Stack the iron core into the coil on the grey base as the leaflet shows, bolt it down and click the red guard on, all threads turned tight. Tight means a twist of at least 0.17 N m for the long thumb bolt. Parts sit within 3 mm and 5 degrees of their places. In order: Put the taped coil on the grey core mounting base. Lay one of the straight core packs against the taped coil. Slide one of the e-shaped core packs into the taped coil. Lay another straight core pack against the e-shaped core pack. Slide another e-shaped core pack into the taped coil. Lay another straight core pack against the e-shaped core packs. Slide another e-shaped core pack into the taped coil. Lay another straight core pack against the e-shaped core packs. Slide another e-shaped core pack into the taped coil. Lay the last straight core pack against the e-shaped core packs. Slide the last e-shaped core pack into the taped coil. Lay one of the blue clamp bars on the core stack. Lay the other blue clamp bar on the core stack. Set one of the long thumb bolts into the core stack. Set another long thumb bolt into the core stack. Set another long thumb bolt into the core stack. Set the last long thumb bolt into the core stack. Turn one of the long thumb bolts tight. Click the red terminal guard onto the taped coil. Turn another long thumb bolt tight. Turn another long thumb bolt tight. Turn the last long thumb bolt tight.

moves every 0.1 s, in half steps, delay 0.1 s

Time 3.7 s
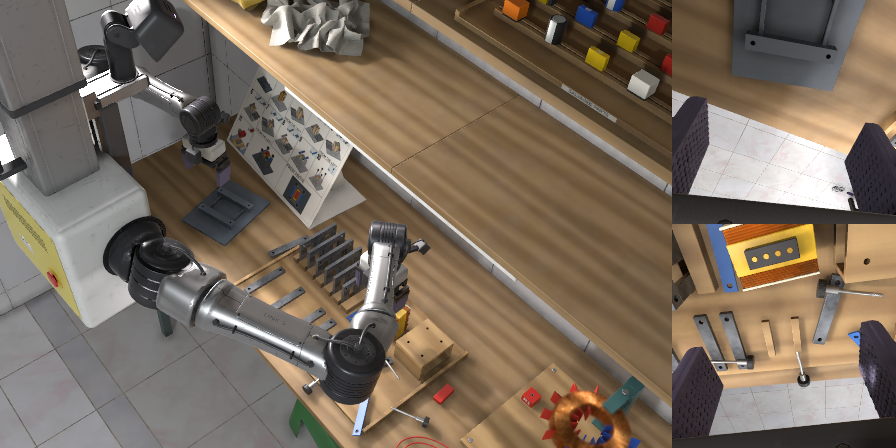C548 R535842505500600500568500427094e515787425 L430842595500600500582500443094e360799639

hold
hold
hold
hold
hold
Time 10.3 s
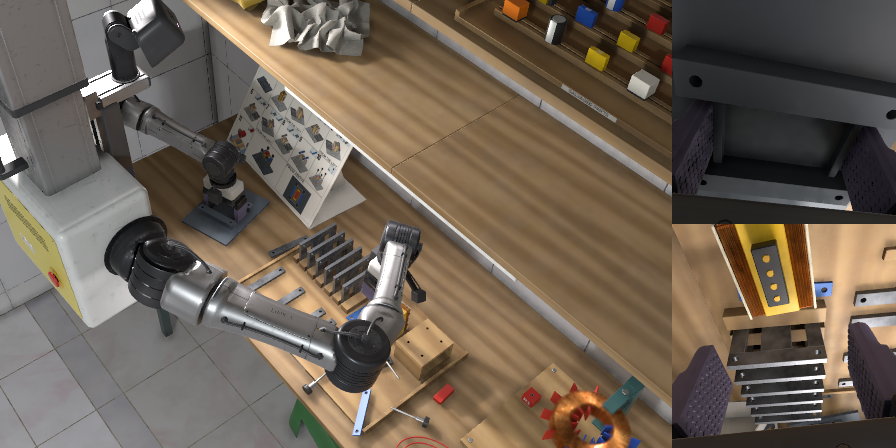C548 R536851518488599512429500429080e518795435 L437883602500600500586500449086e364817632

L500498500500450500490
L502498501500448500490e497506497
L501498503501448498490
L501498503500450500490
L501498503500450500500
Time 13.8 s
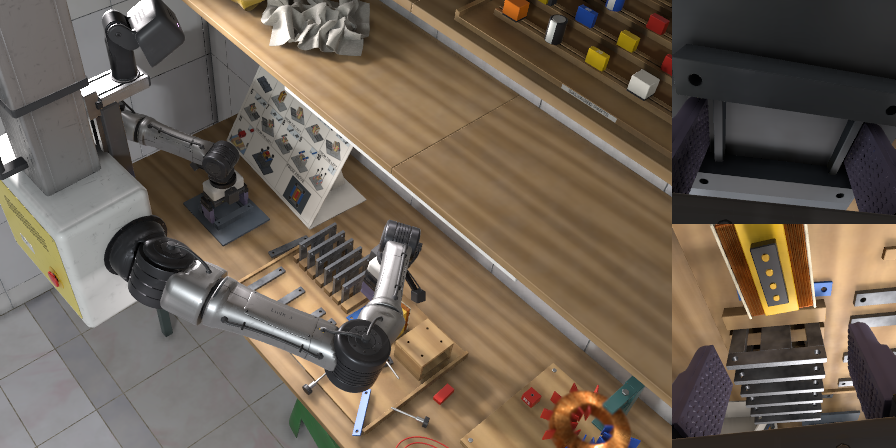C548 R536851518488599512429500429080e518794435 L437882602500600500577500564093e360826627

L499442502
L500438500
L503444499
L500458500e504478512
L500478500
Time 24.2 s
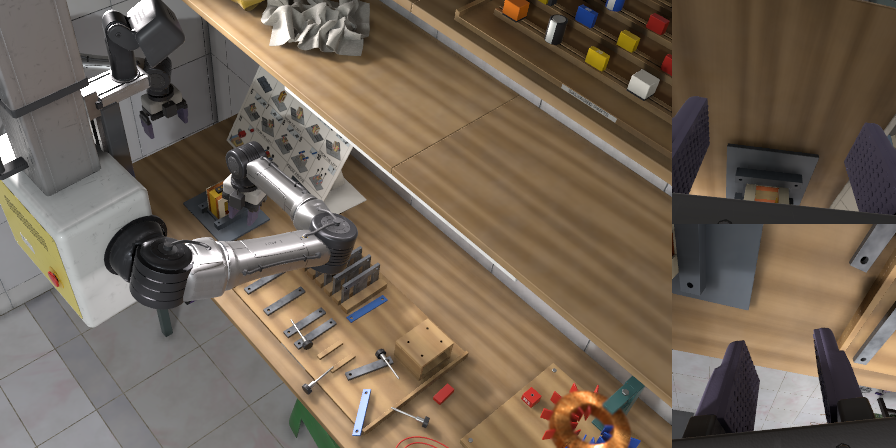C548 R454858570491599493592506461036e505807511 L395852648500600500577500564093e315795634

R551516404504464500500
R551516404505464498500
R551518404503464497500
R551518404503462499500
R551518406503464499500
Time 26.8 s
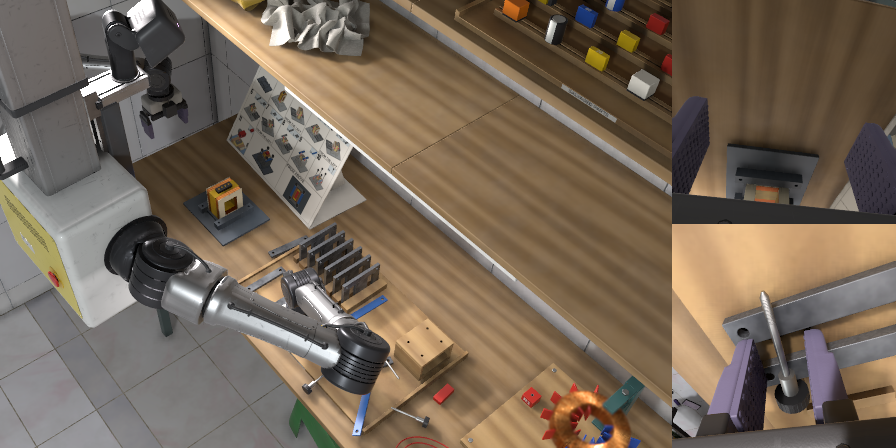C548 R491882503499600500587501550029e517797435 L395852648500600500577500564093e315795634

hold
hold
hold
hold
hold
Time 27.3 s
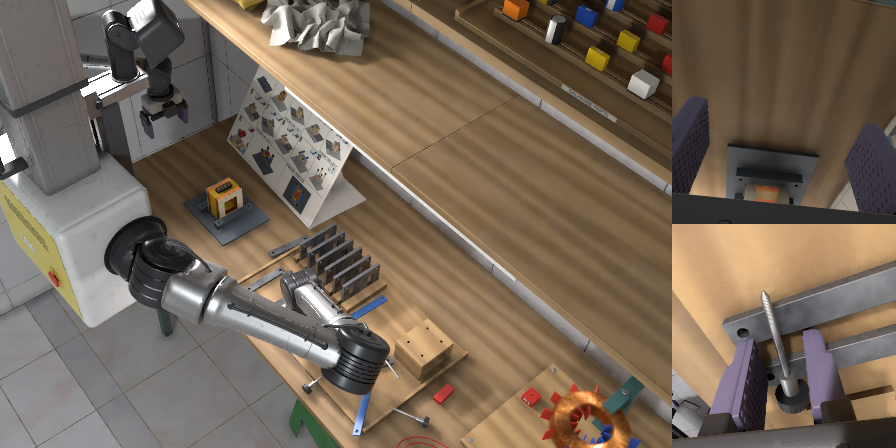C548 R491882503500600500587500550023e517798435 L395852648500600500577500564093e315795634

hold
hold
R500496500
R502478501499502502500
R506460500499506502500
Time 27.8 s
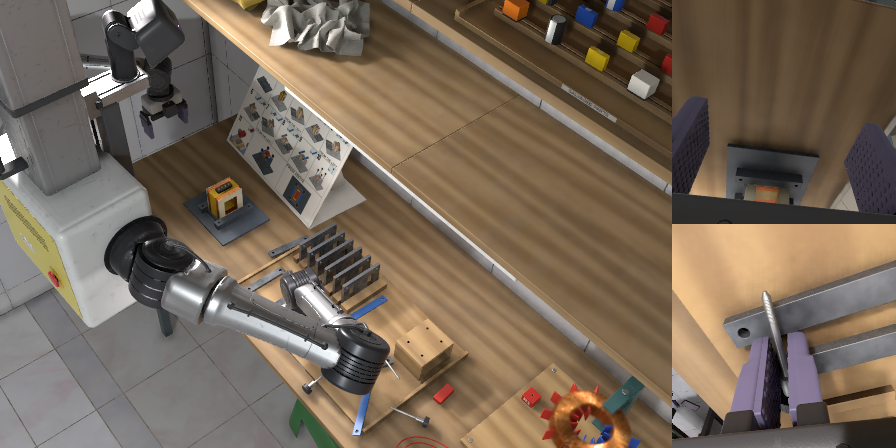C548 R491881503500600500587500550010e517797435 L395852648500600500577500564093e315795634

R516462502499516502500
R523478503497528501500
R531488504497534501500
R535492505497536501500
R536494506497536501500
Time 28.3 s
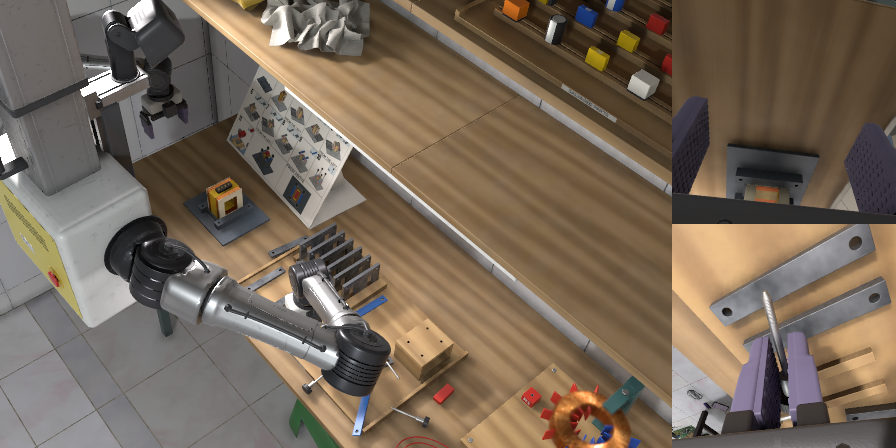C548 R496874504499600499594502533010e517794433 L395852648500600500577500564093e315795634

R539498505497536501500
R541500506497538501500
R539502505497538501500
R539502505497536501500e503494508
R541500506497536501500
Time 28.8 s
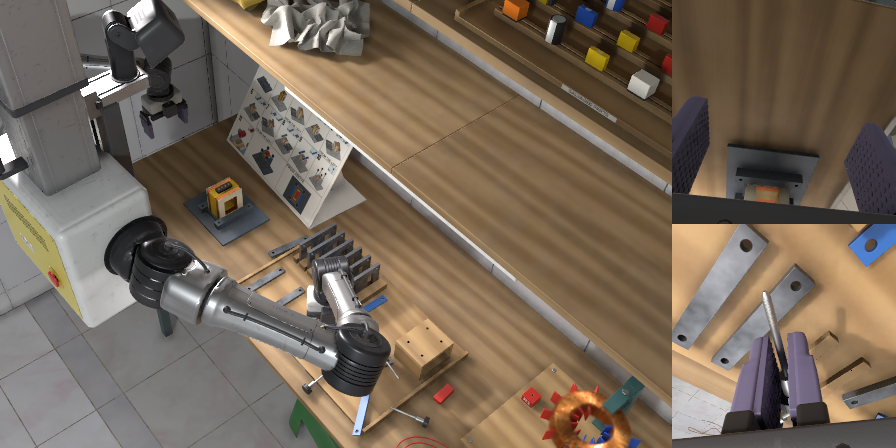C548 R506873505497600497600503498010e517793433 L395852648500600500577500564093e315795634

R542500508496536500500
R541502506496536500500
R539502505496536500500
R539502505496536500500
R539500505496536500500
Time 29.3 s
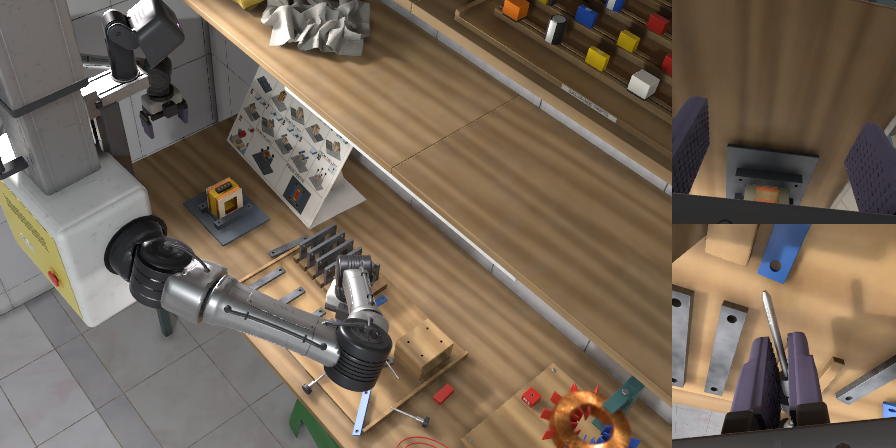C548 R517874507494600495593504464010e518793435 L395852648500600500577500564093e315794634

R539502505496536500500
R536506506496536500500
R535510505496536500500
R531514504496534499500
R526518504496530499500
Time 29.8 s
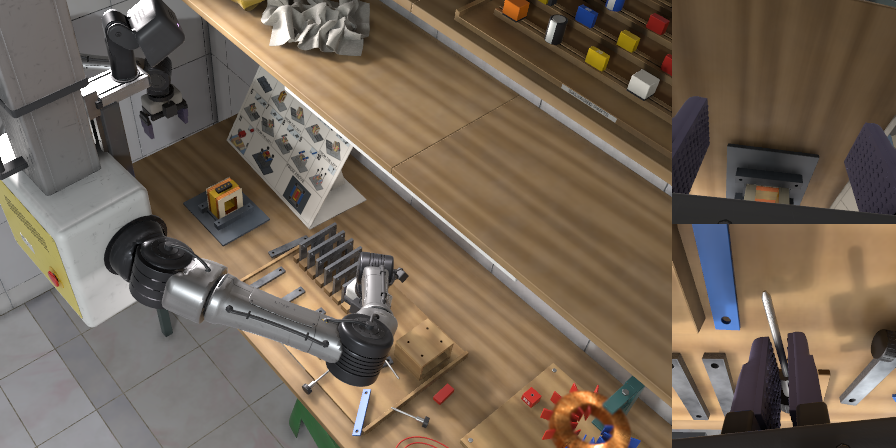C548 R528875508491599493575502434010e519794439 L395852648500600500577500564093e315794634

R516526504498520499500e503508519
R508532501498510499500
R503528499
R500518500500500500512
R500508500
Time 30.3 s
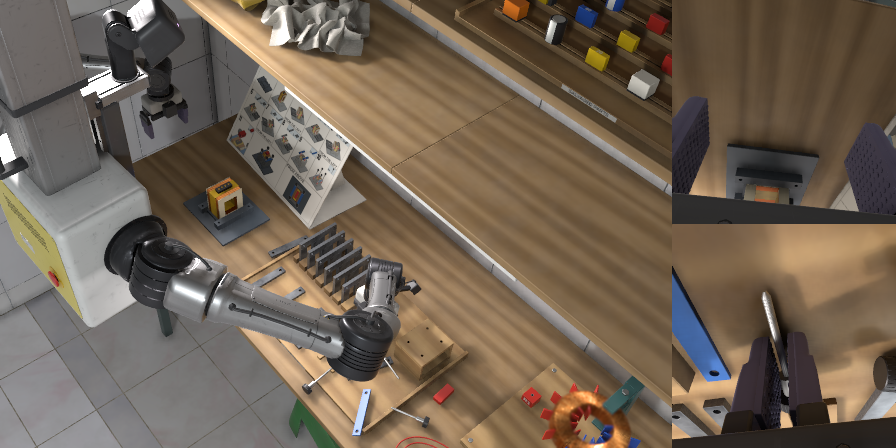C548 R532882509491599492564500423010e519797442 L395852648500600500577500564093e315794634

hold
hold
hold
hold
R498476499 L517502485500510500460
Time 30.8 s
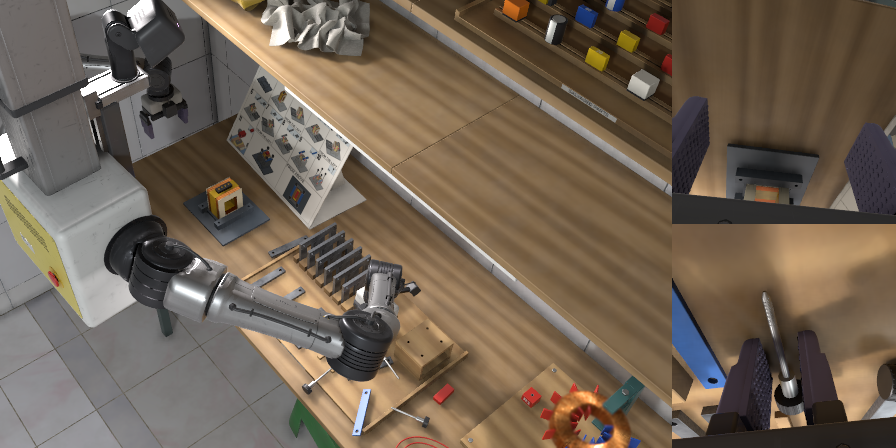C548 R531883509491599492564500423022e519798443 L395852648500600500577500564093e315794634

R491456496 L536502469500520500460
R464456488503500497500 L555504453500528500460
R435470478507500492504 L565504444500534500500
R412484471507500492500 L568504439500538500460
R402492469506500491500 L570506440500538500460e571522511
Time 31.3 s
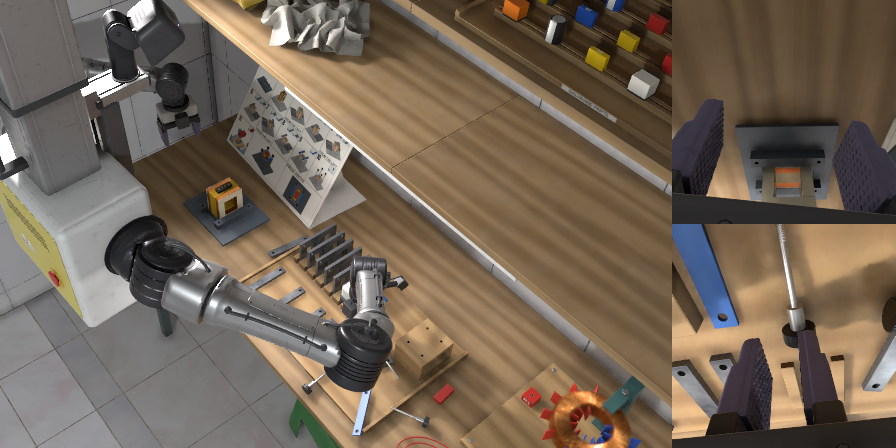C548 R521874505495600496564500423022e518794435 L408852637500600500590500544071e324799636

R402498471507500492500 L571506440500538500461e574522508
R402500471507498492500 L573504441500538500500
R404502470507498492500e487504478 L572506438500538500500
R414504472507500494500 L572506438500538500500
R433504479504500495500 L572506438500538500500
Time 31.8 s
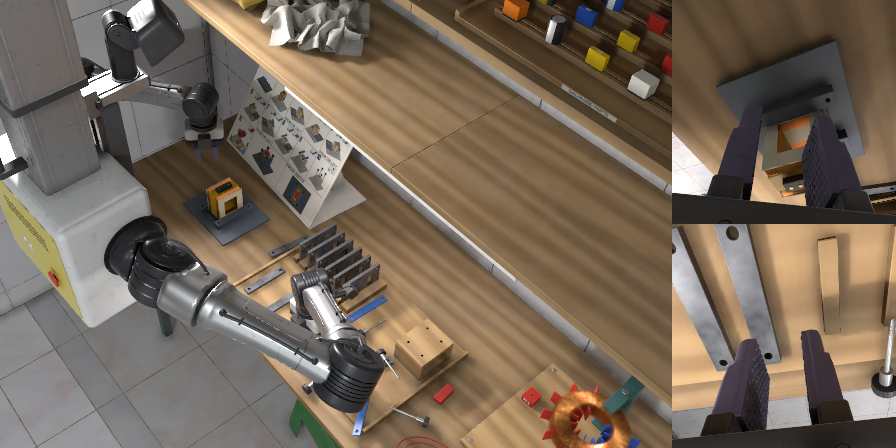C548 R495874497503600503564500423026e514794425 L427854621500600500600500509028e345806637

R454502486503500497500 L572508438500538500500
R474500494503500499500 L572508438500538500500
L572508438498538499500
L574508439498538499500e584506480
L571508440501538498500e585502476
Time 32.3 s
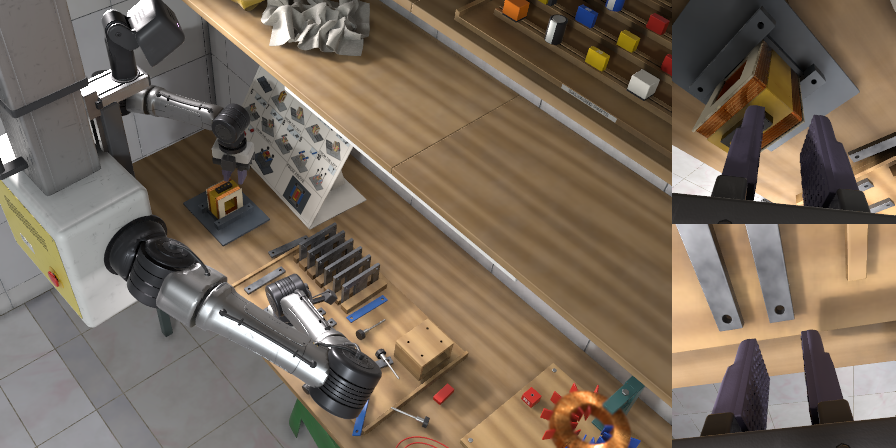C548 R486874495505600505564500423026e513796423 L447856604500600500596500473028e368812633

L572508438501538498500e584504469
L572510438500538500500e581504464
L572510438500538500500e581502459
L570510440500536500500e577500458
L566510443500536500500
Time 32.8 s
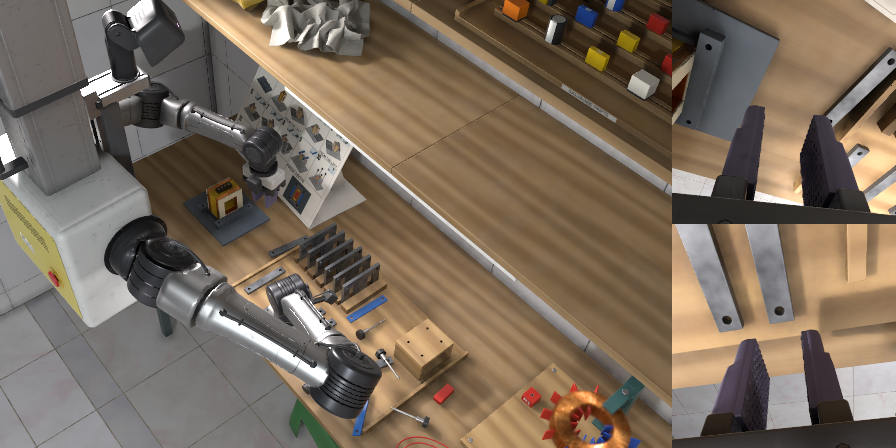C548 R487874495505600505564500423026e513796423 L467859588500600500580500440028e391812625

L562510447501534498500
L549508457501526498500
L533504470500518500500
L519502486500510500500
hold
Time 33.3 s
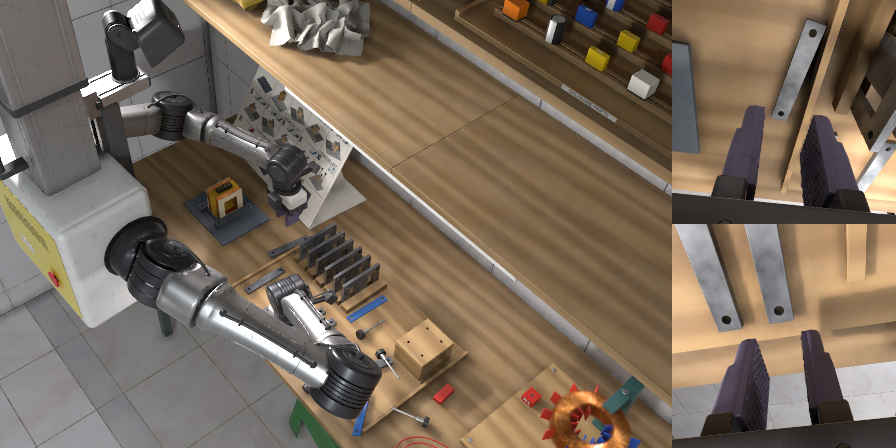C548 R487874495505600505564500423026e513796423 L480861576500600500563501422028e407812614

hold
hold
R504516501 L519500490
R507530505 L542500480
R505532504 L561498473498498499500
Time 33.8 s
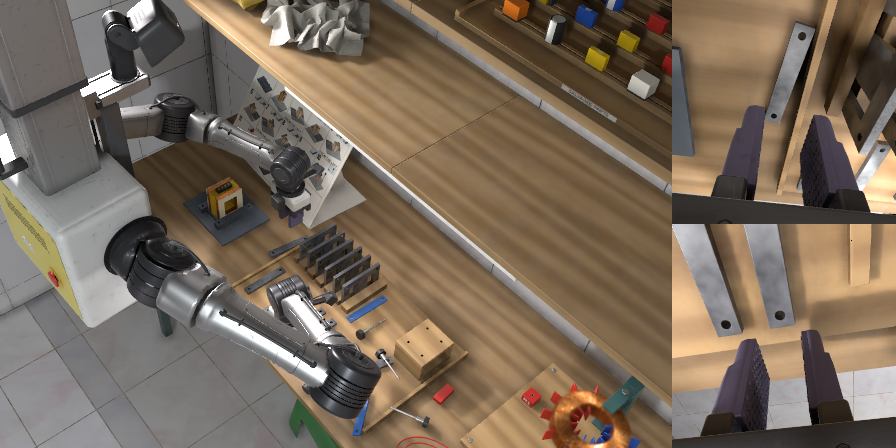C548 R487877495505600505564501423026e513796423 L483861575500600500563500422028e409812612

R504528501 L566498470
R500524500 L561504471
R500518500 L551510475
R500510500 L529522486
L510532496e507506483
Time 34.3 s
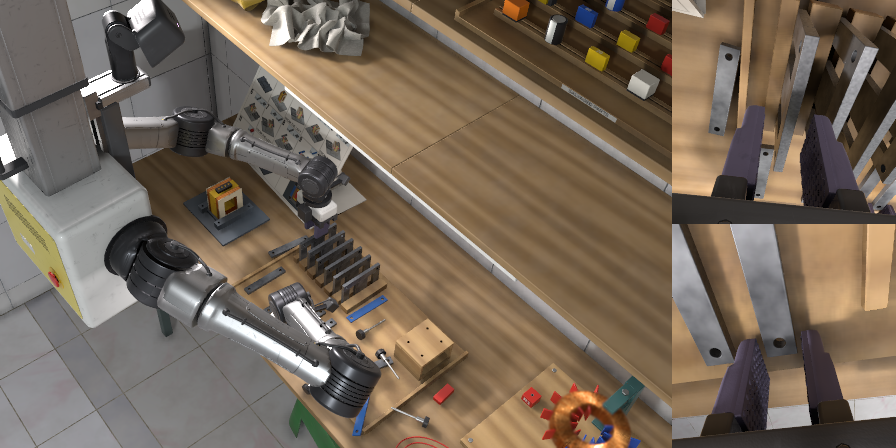C548 R487883495505600505564500423026e513800426 L499862568500600499564500423028e422810598

L500532500e500508494
L499522502e499506497
L500512500
hold
hold
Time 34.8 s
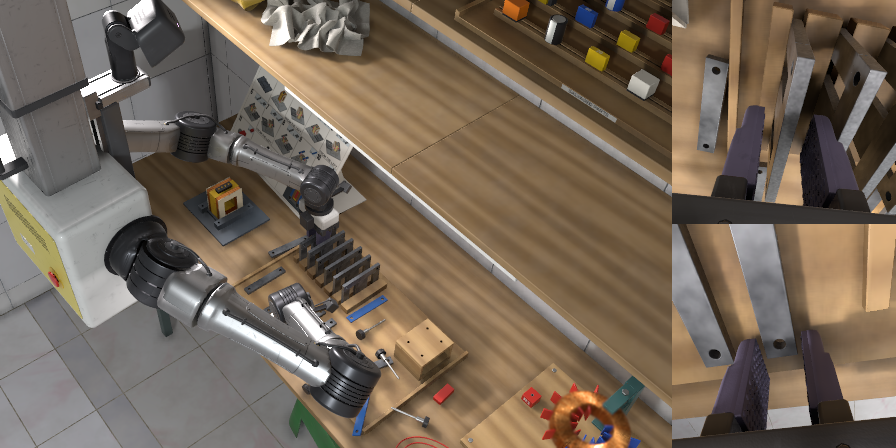C548 R487883495505600505564500423026e513800426 L499869568500600500563500423028e423812595

R500500500498500499474 L500500500500498500472
hold
R500500500
hold
hold
hold
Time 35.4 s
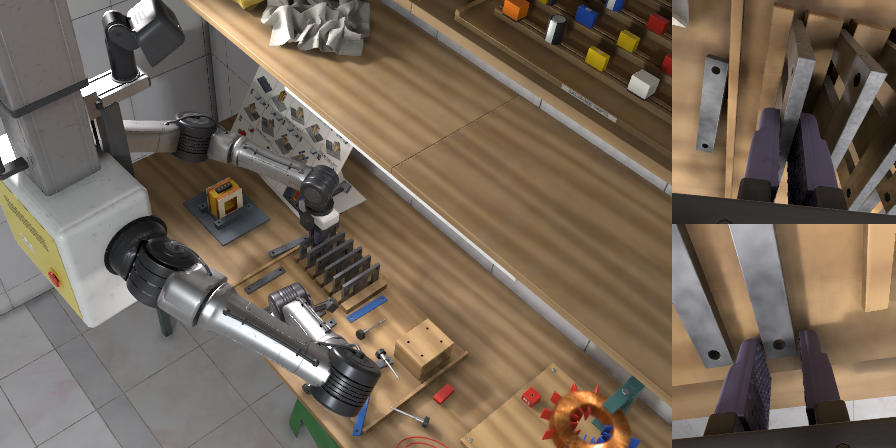C548 R487883495505600504564500423019e513800426 L499869568500600500564500423008e423812595

R499496502 L500496500
R494482510 L500476500
R484466524e511492520 L497454503499500497500
R468462552 L478450522490500492500
R452468576 L456458539481500484500
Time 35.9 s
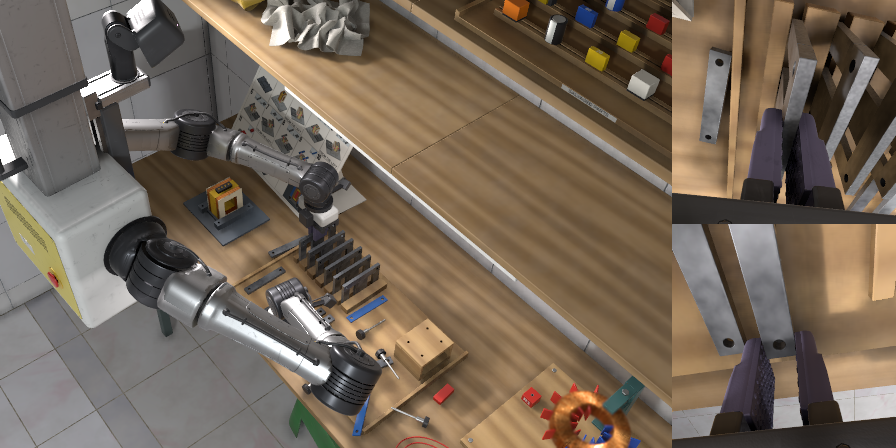C548 R485880497505600504564500423018e514800428 L499864567501600499564499423008e423810597

R439478592 L433462555476500480500
R437482591 L422466559474500479500
R440486590e504540618 L424470560473500481500
R441488588e496534621 L424474560473500481500
R440488590503500499500e488530620 L421476563476500480500
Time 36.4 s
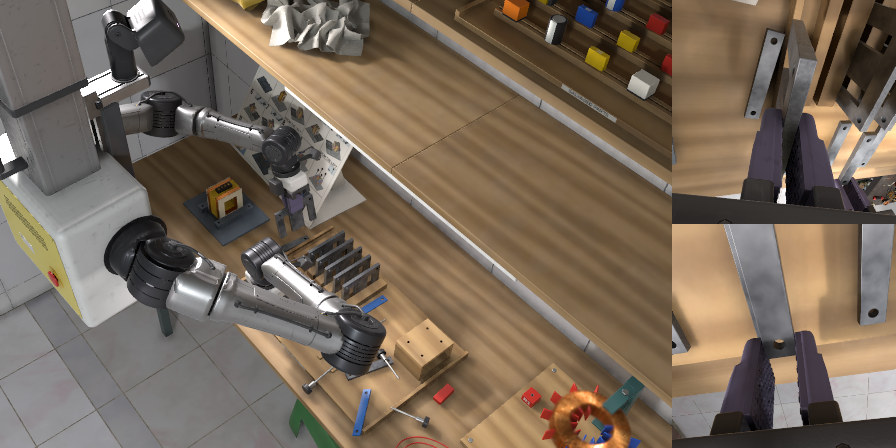C548 R470873520505600504564499423018e517810456 L482854581518596479562472426008e398815620

R437490591e479528617 L420478565476500480500
R438490589e472526614 L421480563476500480500
R440490590e464522611 L422480561476500480500
R440492590e457518606 L422482561475500481500
R438492589e453514602 L421484563475500481500
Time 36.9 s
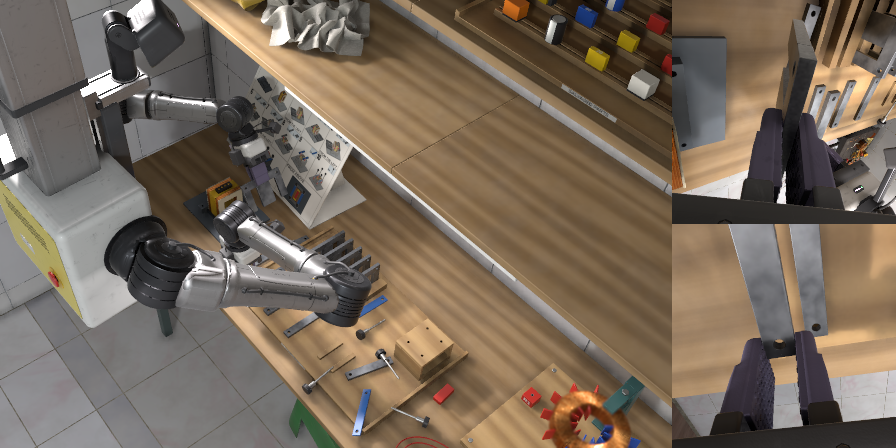C548 R454871545506600504564500423018e511817487 L460849597536583458553445436008e364818631

R438492589e448512598 L421488563476500480500
R438492589e444508592 L421494563474500479500
R440494584e442502585 L421502563474500479500
R446494580 L422514559474500479500
R458494563 L427532553472500478500
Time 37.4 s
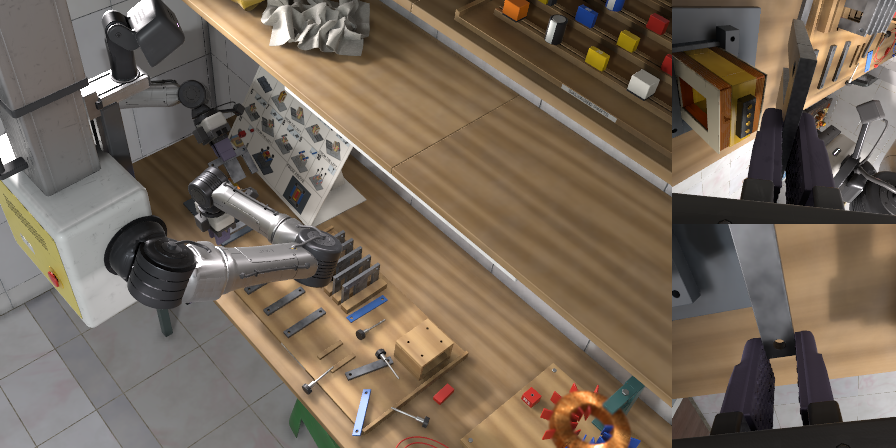C548 R437869569506600504564500423018e496820513 L438846614550563440540422452008e334817631

R472494543 L433548544471500475500
R488498519 L446564528473500476500
R496500505 L460576514472500478500
L477576499474500479500e508550469
L488566491479500483500
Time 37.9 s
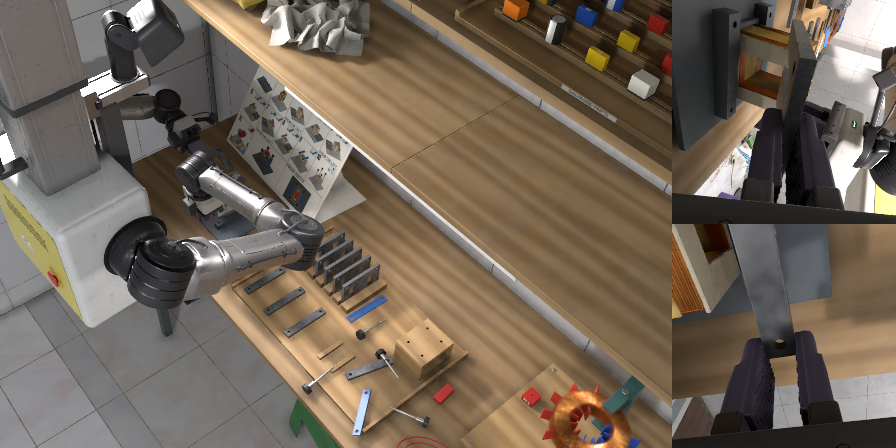C548 R429868579505600504564500423018e488820522 L421861625560534428522406474008e323825623

L500548489487500488500
L508532486492500493500
R502498501 L513522484
L513516484
L509508489
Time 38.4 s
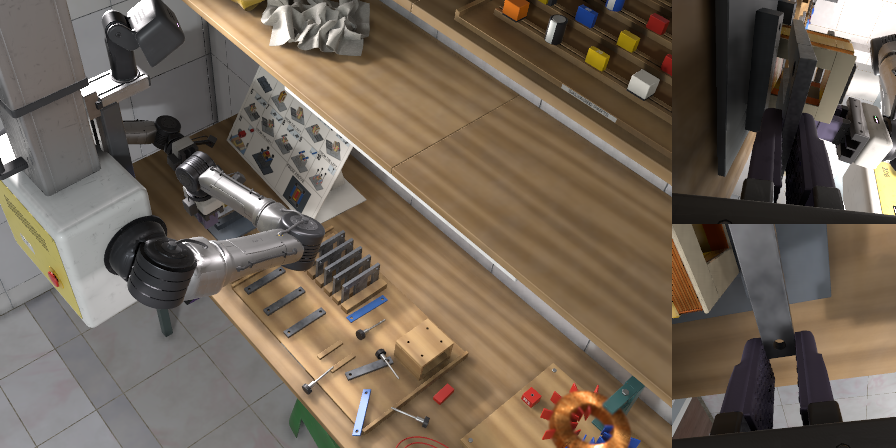C548 R430868578505600504564500423018e488820522 L421874621563519425512402485008e327834618

hold
hold
hold
hold
R507518514
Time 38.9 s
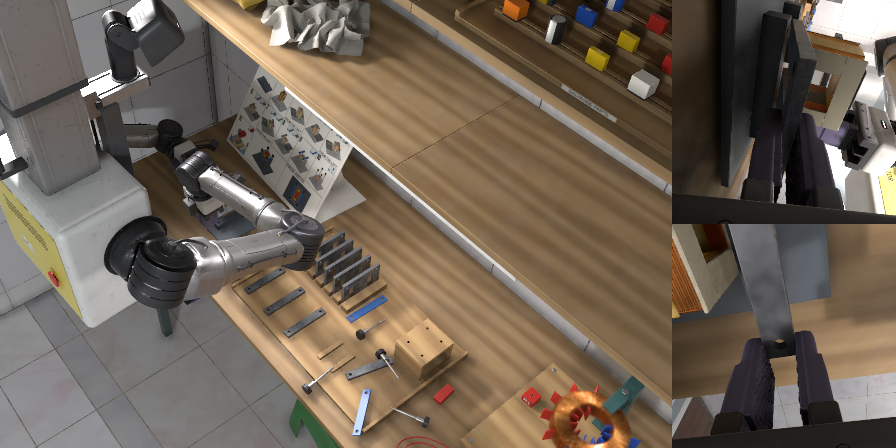C548 R430868578505600505564500423018e488820522 L422875620563519425512402485008e327835617

R512536524
R511540526
R508534523
R505524515
R499514508
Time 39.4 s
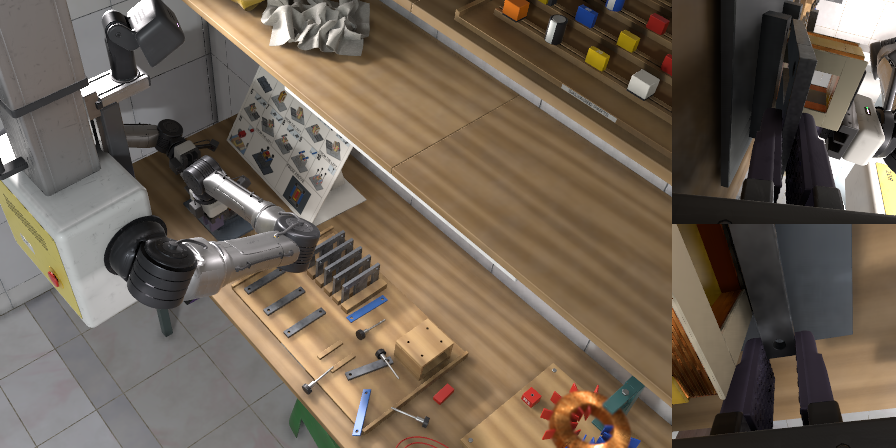C548 R432877584505600504564500423018e486822523 L422875620563519425512402485008e327835617

R498508506500498500500
R498506506500498500510
R499502504500498500509
hold
hold
